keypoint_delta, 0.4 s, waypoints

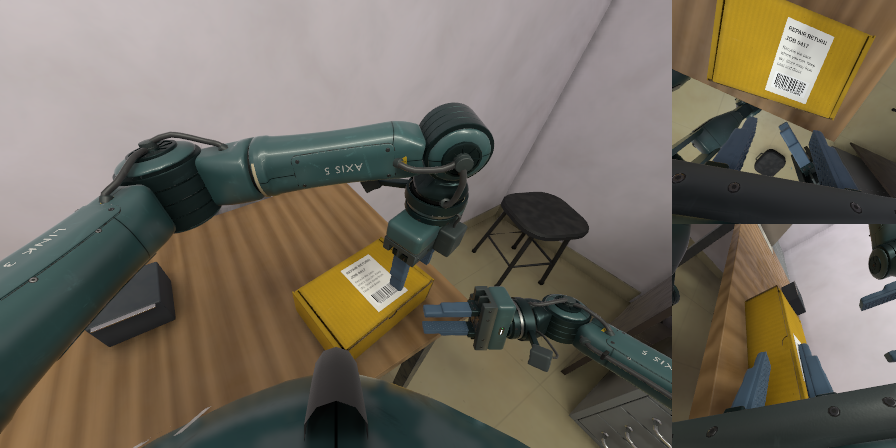R 166 451 225, -99 15 6, -13 -97 21, 33. L 116 338 252, 0 100 0, 73 0 69, 60. Base. Head 0 44. Camera 531, 0 69 72, 100 0 0

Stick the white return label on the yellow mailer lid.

R545482486502517498498484505 L501491498501499500501499500 B500500500
